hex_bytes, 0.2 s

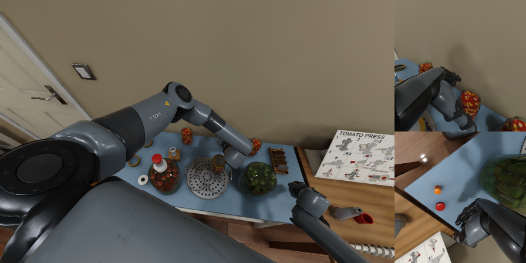R 513 688 184, 87 36 34, -46 83 32, 15, tips 17 31 124, 25 63 125, 6 62 124, -13 40 67. L 186 672 438, 48 76 44, 68 0 -73, 96, tips 17 11 122, 29 -105 124, 6 -105 125, -13 -40 67. Base. Head 25 53. Camera 835, 0 80 60, 100 0 0

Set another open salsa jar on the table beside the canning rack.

6FF83F8B778C9CCA6AD87800800800800800800800800800800800800800800800800800800000800800800800800800800800800800800800800800800800800
